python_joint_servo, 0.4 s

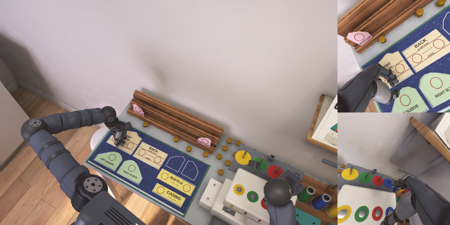R joints 92 34 -62 95 -118 99 -128, 599 -146 1108, 0 0 -100, 100 0 0, 96, tips 15 -12 123, 21 106 124, 4 106 125, -13 107 122, -28 104 102. L joints 60 103 -85 109 91 -61 32, 294 497 810, -49 -31 -82, -75 -33 57, 12, tips 15 -33 124, 24 -60 125, 7 -60 125, -10 -40 66, -22 -39 59. Torso joints 631. Camera 115 -188 2085, 32 45 -83, 80 -60 -2
right.servo_j([1.605, 0.586, -1.077, 1.657, -2.063, 1.721, -2.236])
right.gripper.move(0.096)
right.move_thumb(0.015, -0.012, 0.123)
right.move_index(0.021, 0.106, 0.124)
right.move_middle(0.004, 0.106, 0.125)
right.move_ring(-0.013, 0.107, 0.122)
right.move_little(-0.028, 0.104, 0.102)
left.servo_j([1.041, 1.800, -1.482, 1.909, 1.590, -1.060, 0.563])
left.gripper.move(0.012)
left.move_thumb(0.015, -0.033, 0.124)
left.move_index(0.024, -0.060, 0.125)
left.move_middle(0.007, -0.060, 0.125)
left.move_ring(-0.010, -0.040, 0.066)
left.move_little(-0.022, -0.039, 0.059)
torso.move(0.631)

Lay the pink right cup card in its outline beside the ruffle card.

left.servo_j([1.049, 1.796, -1.462, 1.895, 1.600, -1.085, 0.555])
left.gripper.move(0.013)
left.move_thumb(0.015, -0.032, 0.124)
left.move_index(0.024, -0.061, 0.125)
left.move_middle(0.007, -0.061, 0.125)
left.move_little(-0.021, -0.039, 0.059)
